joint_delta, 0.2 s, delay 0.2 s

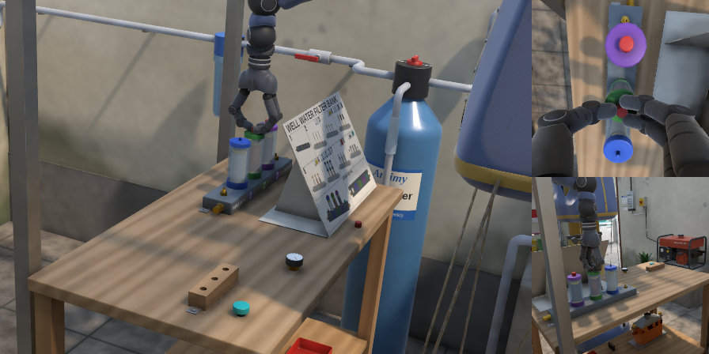R joints 97 49 -121 88 -65 5 -51, 802 -449 169, -1 0 -100, -100 -1 1, 5, tips 0 -16 159, 15 8 159, -15 14 160. Torso joints 882. Base. Camera -21 1427 798, 36 -87 -35, -91 -41 8

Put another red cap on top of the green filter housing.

R507504502508495497503511t500494500i500509500m500506500
